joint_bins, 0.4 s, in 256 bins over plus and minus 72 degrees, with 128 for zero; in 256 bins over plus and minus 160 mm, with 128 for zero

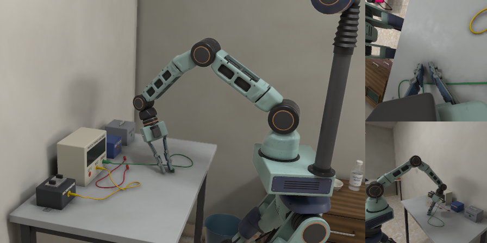R joints 19 52 -8 86 12 70 -141, 438 -164 28, -37 26 -89, 90 34 -27, 18. Torso joints 344. Base. Camera 451 1368 727, -4 -95 -31, -100 3 6

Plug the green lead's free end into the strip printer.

131 126 128 134 126 126 123 33 128 128 128 128
